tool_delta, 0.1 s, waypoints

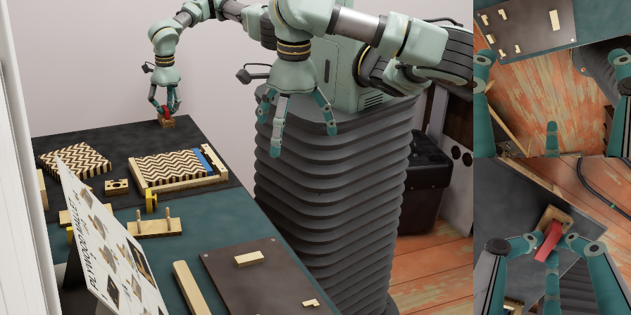R -218 760 1743, 0 100 0, 93 0 37, 18, tips 0 -20 147, 10 7 147, -15 9 146. L 103 489 1015, 0 100 0, -61 0 80, 142, tips 0 82 147, 71 -41 147, -71 -41 147. Base. Camera 812, 0 47 88, 100 0 0

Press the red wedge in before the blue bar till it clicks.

R500500500499500499482t500515494i487491490m515491492 L500500500500500500500 B500500500
